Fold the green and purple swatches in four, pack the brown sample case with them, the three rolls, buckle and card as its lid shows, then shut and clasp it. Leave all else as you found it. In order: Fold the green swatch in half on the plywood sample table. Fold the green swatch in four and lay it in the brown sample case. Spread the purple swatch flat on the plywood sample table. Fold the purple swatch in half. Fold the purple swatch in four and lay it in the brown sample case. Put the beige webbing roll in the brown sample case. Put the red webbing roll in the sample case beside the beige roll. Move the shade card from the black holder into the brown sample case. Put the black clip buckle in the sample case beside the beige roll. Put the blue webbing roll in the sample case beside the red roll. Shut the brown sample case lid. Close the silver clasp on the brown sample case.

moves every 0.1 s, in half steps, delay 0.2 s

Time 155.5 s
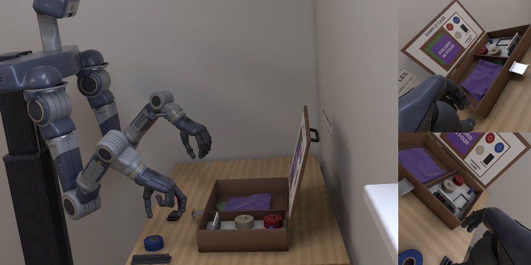C515 R464641587500600500600500505075t515502625i524592626m507591626r490540566l479539559e397641622 L487632684513599490422517560021t515471624i521435625m504436625r488435621l473433609e413641731

R501522582502452500500
R499522582500452500500
R499522582500452500500
R499522582502452500500
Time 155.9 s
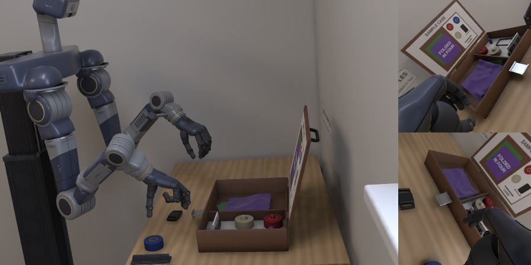C515 R464646605500600500591500541092t515493624i524600625m507600625r490540566l479539559e392642625 L487632684513599490422517560021t515471624i521435625m504436625r488435621l473433609e413641731

R499522582502452500500
R499524582500452500500
R499522582500452500500
R499522582500452500500
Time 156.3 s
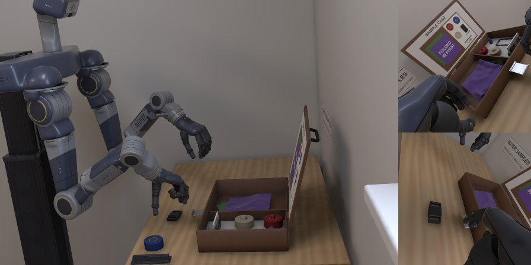C515 R464651623500600500570500571092t515493624i524600625m507600625r490540566l479539559e390642626 L487632684513599490422517560021t515471624i521435625m504436625r488435621l473433609e413641731

R501522582500454498500
R500520576502456498500
R498512548502472500500
hold
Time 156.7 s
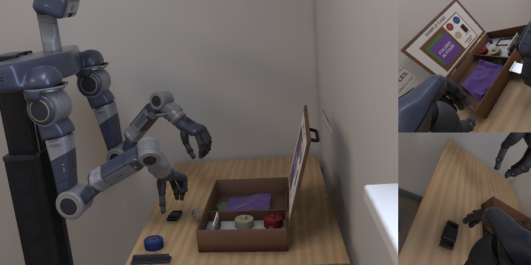C515 R464657641500600499541501591092t515493624i524600625m507600625r490540566l479539559e392642626 L487632684513599490422517560021t515471624i521435625m504436625r488435621l473433609e413641731

hold
hold
hold
R500520502t500506500i500495500m500495500
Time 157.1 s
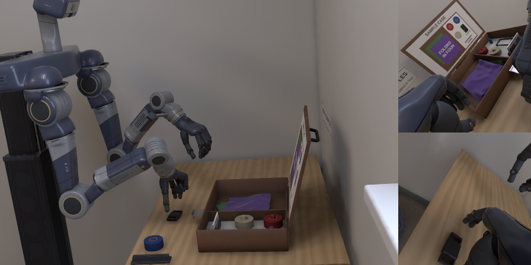C515 R464658647500600500529500596092t515493624i524600625m507600625r490540566l479539559e393642626 L487632684513599489422517560021t515471624i521435625m504436625r488435621l473433609e413641731

R500540502t500514500i500487500m500487500
R498546502500498500500i500487500
R498540502t500512500i500487500m500488500
R498524502t500503500i500498500m500499500
